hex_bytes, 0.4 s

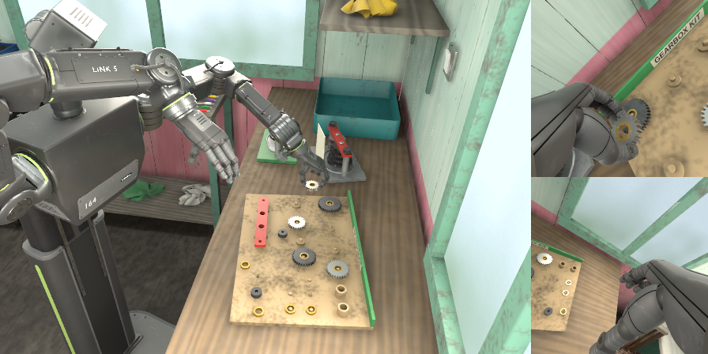R -100 466 700, 0 100 0, 89 0 -46, 81, tips 13 -10 103, 18 89 104, 3 90 105, -11 90 102, -24 88 86. L 149 786 1079, 0 100 0, -99 0 16, 33, tips 12 -15 104, 20 -60 105, 5 -61 105, -8 -36 47, -18 -35 43. Base. Camera 883, 0 57 82, 100 0 0

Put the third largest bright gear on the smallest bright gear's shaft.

8008008008008008000008008008008008008008008008008008008008008008003DC9DE7198007F77F4C7B80080C806800800800800800800800800800800800800800800800
